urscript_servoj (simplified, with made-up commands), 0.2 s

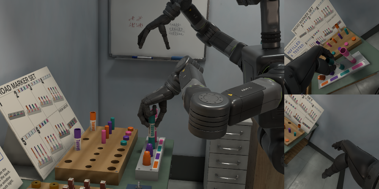R joints 124 61 -75 111 -93 97 -131, 459 -270 293, 0 0 -100, 100 0 0, 96, tips 15 -12 123, 21 106 124, 4 106 125, -13 107 122, -28 104 102. L joints 88 46 -74 133 51 -94 77, 441 129 81, 4 1 -100, -100 6 -4, 13, tips 15 -33 124, 23 -61 125, 6 -61 125, -10 -42 56, -22 -42 51. Torso joints 200. Base. Camera 393 1323 481, 7 -97 -24, -100 -8 3
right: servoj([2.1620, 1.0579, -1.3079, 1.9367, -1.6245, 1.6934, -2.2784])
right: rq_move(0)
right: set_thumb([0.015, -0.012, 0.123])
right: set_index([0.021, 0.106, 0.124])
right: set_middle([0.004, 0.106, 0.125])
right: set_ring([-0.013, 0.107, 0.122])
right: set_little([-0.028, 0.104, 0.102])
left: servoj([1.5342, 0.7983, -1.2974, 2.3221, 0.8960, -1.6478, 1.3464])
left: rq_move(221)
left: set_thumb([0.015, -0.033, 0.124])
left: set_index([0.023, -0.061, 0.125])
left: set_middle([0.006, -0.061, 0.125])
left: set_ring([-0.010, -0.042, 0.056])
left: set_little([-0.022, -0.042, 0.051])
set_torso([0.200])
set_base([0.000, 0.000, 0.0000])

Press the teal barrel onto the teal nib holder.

right: servoj([2.1610, 1.0586, -1.3083, 1.9366, -1.6253, 1.6925, -2.2792])
left: servoj([1.5307, 0.7989, -1.3006, 2.3210, 0.8930, -1.6460, 1.3465])
left: rq_move(255)
left: set_thumb([0.018, -0.060, 0.113])
left: set_index([0.022, -0.046, 0.119])
left: set_middle([0.006, -0.047, 0.119])
left: set_ring([-0.011, -0.042, 0.056])
left: set_little([-0.021, -0.042, 0.051])
set_base([0.000, 0.000, -0.0001])
